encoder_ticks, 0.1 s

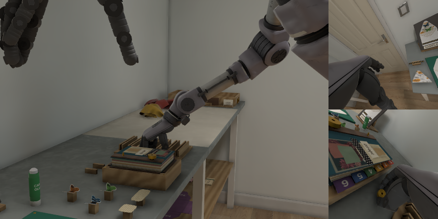R joints -23 39 79 47 -21 -6, 302 -550 17, 0 0 -100, 100 -10 0, 20, tips 14 28 124, 22 62 126, 5 64 125, -11 40 66, -27 38 59. L joints 26 16 116 -164 104 -172, 527 210 393, 0 -1 -100, -100 0 0, 96, tips 15 12 123, 26 -105 124, 5 -106 125, -16 -106 122, -40 -102 103. Torso joints 714. Base. Camera 515 620 407, -20 -96 -18, -98 20 1
1784,2488,2946,2578,1806,1980,20,14,28,124,22,62,126,5,64,125,-11,40,66,-27,38,59,2344,2228,3368,183,3231,86,96,15,12,123,26,-105,124,5,-106,125,-16,-106,122,-40,-102,103,714,0,0,2048

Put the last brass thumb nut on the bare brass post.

1784,2488,2946,2578,1806,1980,2,16,42,122,22,60,125,5,59,124,-11,40,63,-27,38,56,2344,2228,3368,183,3231,85,96,15,12,123,26,-105,124,5,-106,125,-16,-106,122,-40,-102,103,714,0,0,2048
